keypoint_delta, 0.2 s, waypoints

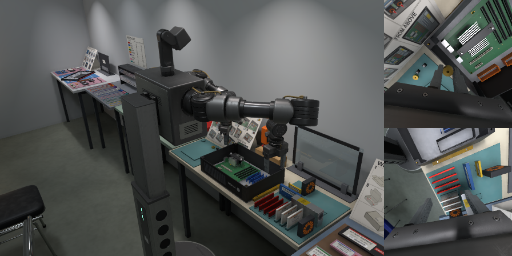R 333 822 1290, 0 100 0, 90 0 44, 80. L 152 922 1765, 0 100 0, -36 0 -93, 24. Base. Camera 1054, -3 42 91, 100 7 0

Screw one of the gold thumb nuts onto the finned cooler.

R500500501 L509503484515500520485500479 B500500500
